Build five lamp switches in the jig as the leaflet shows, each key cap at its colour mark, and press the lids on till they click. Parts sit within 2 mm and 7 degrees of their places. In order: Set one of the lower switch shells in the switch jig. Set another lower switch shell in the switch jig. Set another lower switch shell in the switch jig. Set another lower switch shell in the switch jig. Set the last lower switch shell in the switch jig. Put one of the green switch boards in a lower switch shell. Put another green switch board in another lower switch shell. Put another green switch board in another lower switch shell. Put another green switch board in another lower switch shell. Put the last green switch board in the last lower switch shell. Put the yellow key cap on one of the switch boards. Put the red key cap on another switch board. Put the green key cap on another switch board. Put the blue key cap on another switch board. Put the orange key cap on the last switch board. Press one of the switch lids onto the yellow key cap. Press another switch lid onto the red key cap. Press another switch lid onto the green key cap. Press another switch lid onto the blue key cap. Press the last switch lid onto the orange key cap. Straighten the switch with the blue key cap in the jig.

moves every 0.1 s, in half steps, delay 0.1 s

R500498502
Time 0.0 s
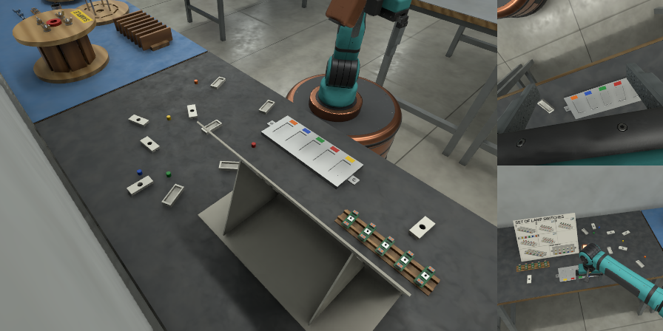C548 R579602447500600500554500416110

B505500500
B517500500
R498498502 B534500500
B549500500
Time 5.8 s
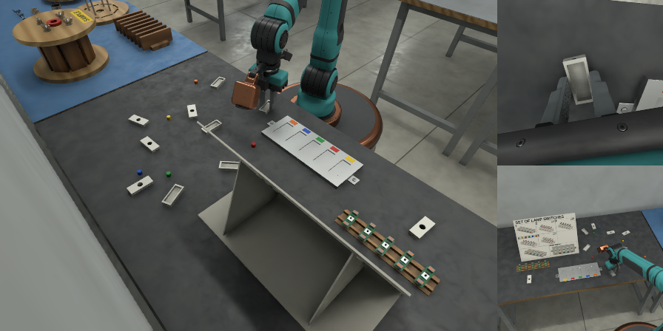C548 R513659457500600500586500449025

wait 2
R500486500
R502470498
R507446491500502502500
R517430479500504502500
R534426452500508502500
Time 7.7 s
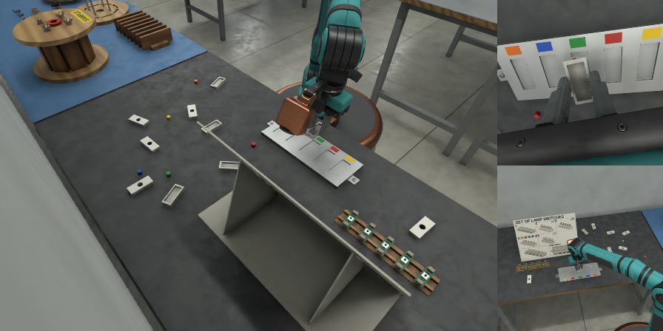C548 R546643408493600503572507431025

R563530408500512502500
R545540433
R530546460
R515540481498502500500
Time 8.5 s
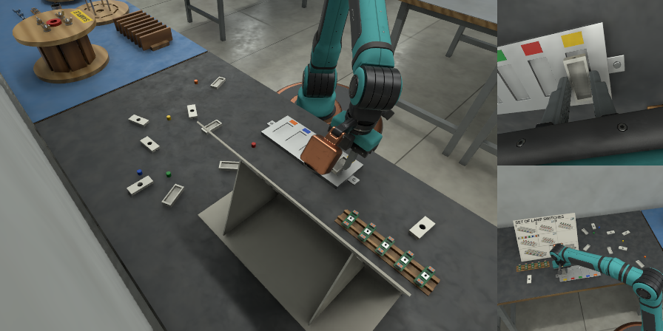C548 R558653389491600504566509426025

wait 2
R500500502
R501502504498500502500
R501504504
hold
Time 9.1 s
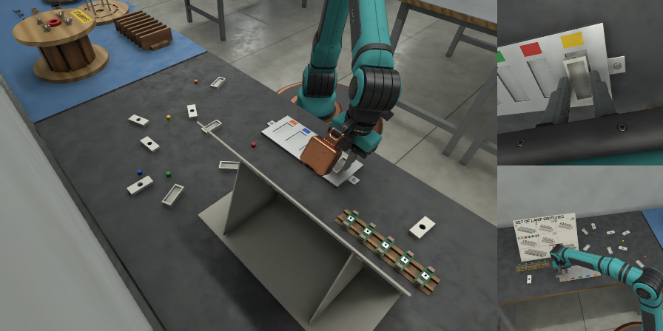C548 R558654389491600504566509426025

R502500502
R504500501
R506500501497500496500
R505500503497500492500
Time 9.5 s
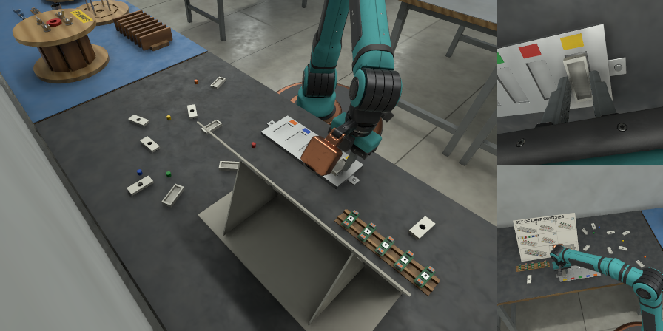C548 R558655389490599503566509425025

R501502504494500487500
R498504502491500485500
hold
hold
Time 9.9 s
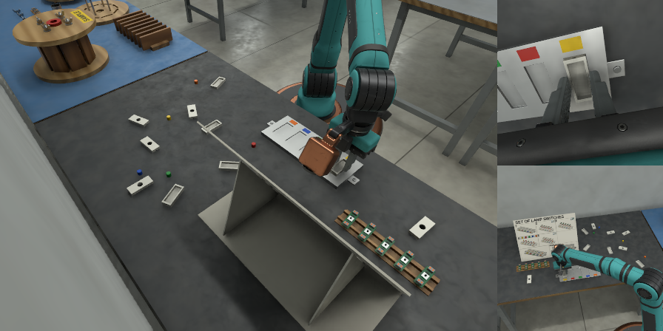C548 R559656389496600501566504425025

hold
R500498502500500498500
hold
hold
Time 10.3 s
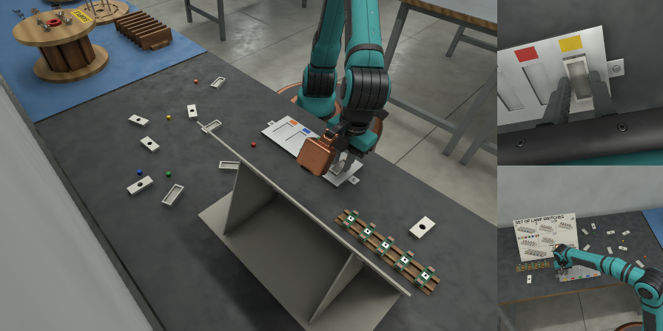C548 R558656389498600499566501425025

hold
R500498502500500500513
hold
hold
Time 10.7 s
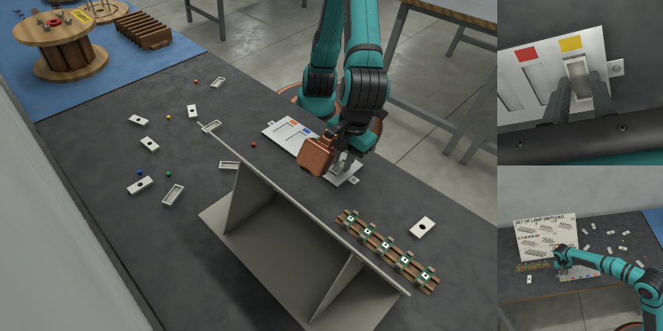C548 R558656389499600499566500425026

R501496504
R501490504
R501478504
R497460509500502500500
R489440520500506500500
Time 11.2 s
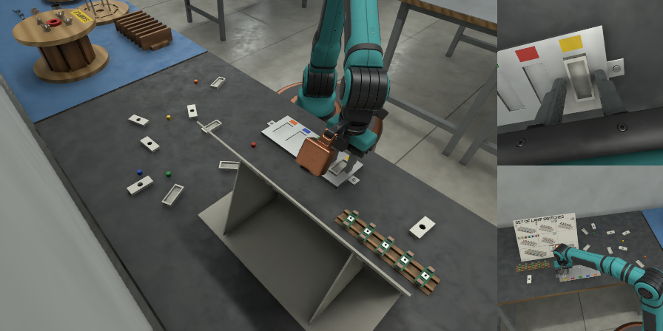C548 R558655389499600499566500425038

R471432542502514498504
R447440570503522495500
R422458588505532493500
R404476593505536493500
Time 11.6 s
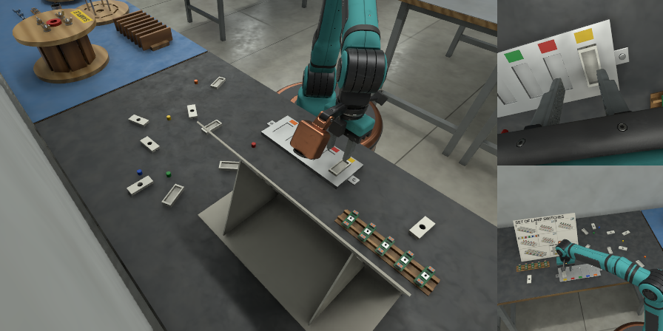C548 R553645396500600500560500420042

R390488580505538493500
R379494563505540493500
R369496541505540493500
R363498517505540493500
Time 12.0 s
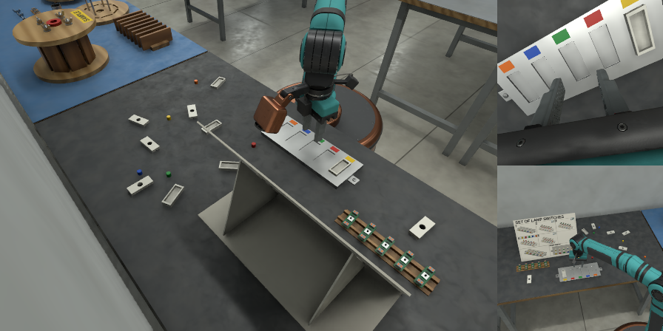C548 R538643408505600502544500410042

R361498493503538493500
R364498475503538491500
R367498458503538491500
R371498445501540492500
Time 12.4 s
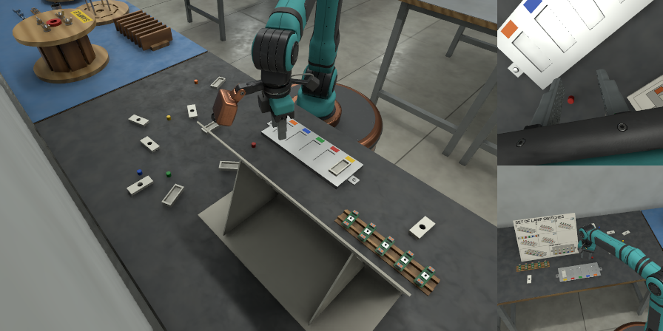C548 R516643408510599502523500403042

R380504437501538494500
R394510437501536494500
R415520443501528494500
R440530457499520496500
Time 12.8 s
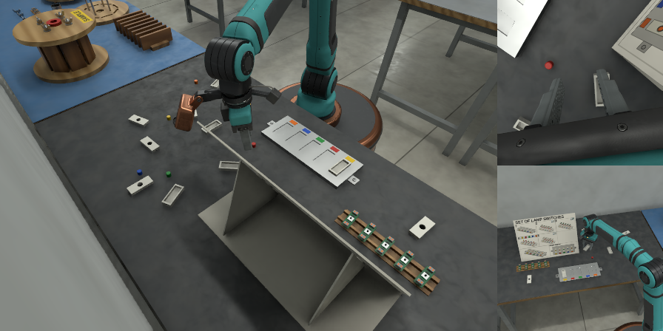C548 R496644398515599500502500400042

R463534474498512498500
R482530489
R493518497
hold
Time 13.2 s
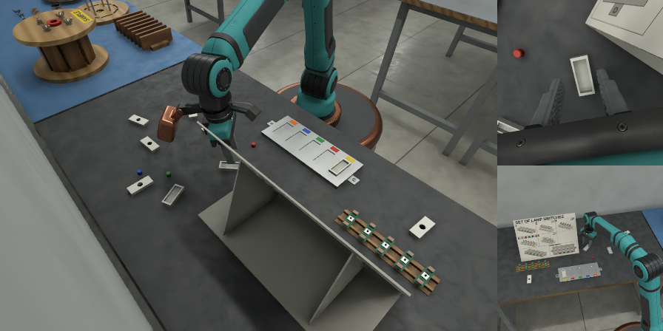C548 R488649393517598499492500400042

R500502502500500500500
hold
hold
hold
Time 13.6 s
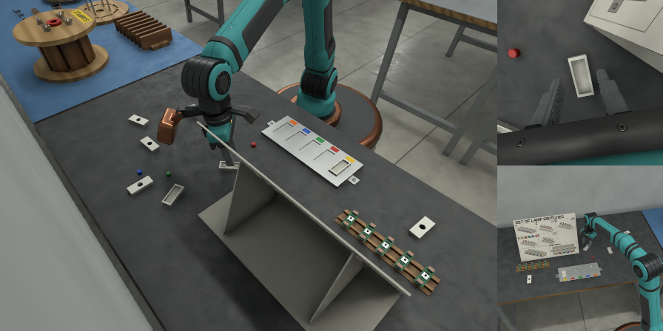C548 R488651392517598499492500400042

R500506502
R500514502
R500526502
R500530502
R501530504
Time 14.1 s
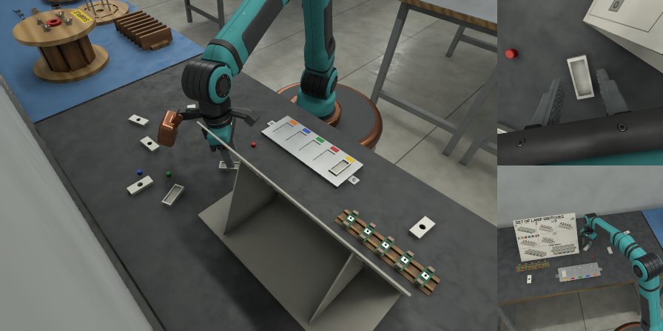C548 R488653392517598499492500400042

R500526502
R500518502
R500512502
hold
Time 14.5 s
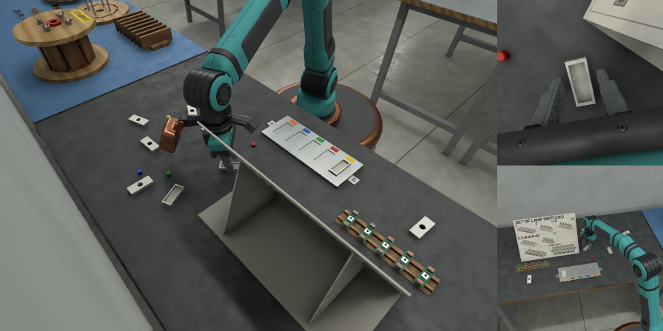C548 R488658392517598499492500400042

hold
hold
R500496502500500500475
hold
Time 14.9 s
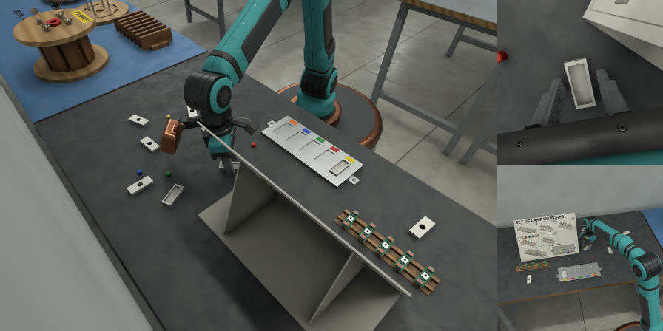C548 R488659392517598499492500400041

hold
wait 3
R501484504
R501468506
R505444515500498500500
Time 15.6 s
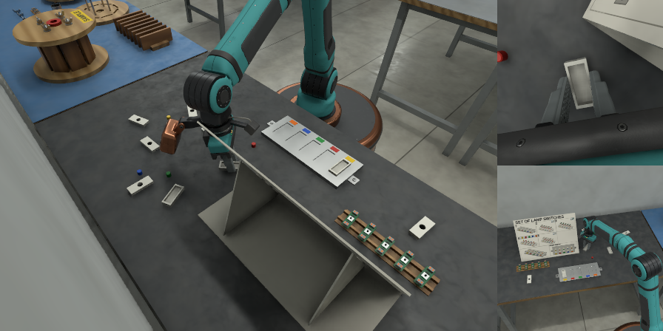C548 R488658392517598499492500400025

R511430531500492500500
R525428561502482502500
R542434590502472502500
R562454611504466501500
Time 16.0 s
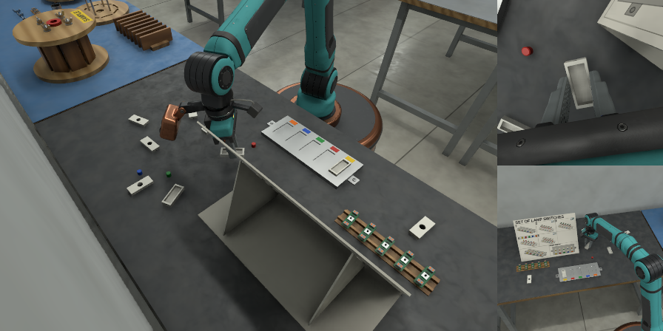C548 R490648398517599500498501400025

R581472616504462501500
R600488599505460503500
R616494575505460503500
R629496543505460503500
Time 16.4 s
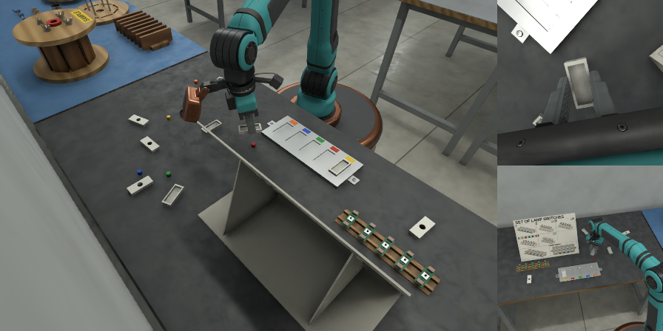C548 R503644415515599505519503402025

R636496511504460501500
R637496481504460501500
R633498457504460501500
R628500440503460504500
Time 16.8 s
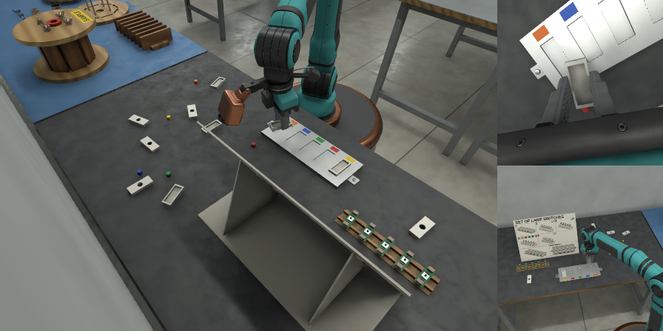C548 R524643417511599511540506409025

R620504429502460502500
R607516427502462502500
R590526432502468502500
R566538448500478502500
